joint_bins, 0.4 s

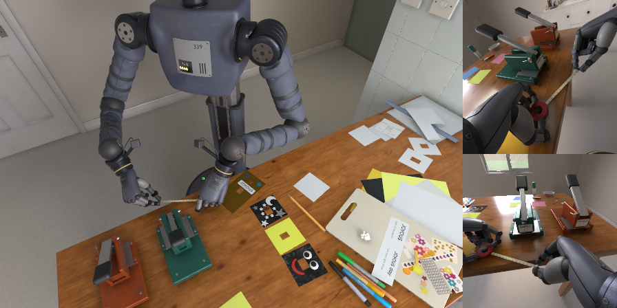R joints 16 30 -35 109 -130 55 -150, 463 -38 14, -19 56 -81, 94 33 0, 0, tips 16 38 125, 16 57 126, 7 45 63, -10 42 56, -22 42 51. L joints -4 23 -23 127 15 -72 36, 411 110 -4, -3 -30 -95, -100 6 2, 22, tips 16 -22 106, 17 -72 107, 7 -45 63, -10 -42 56, -22 -41 51. Torso joints 789. Camera 819 392 766, -61 -25 -75, -32 95 -6

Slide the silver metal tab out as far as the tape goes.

129 131 129 127 133 127 125 0 128 123 130 127 133 130 128 128 128 128 128 128 128 128 128 128 128 128 128 128 128 128 19 128 128 128 128 128 128 128 128 128 128 128 128 128 128 128 128
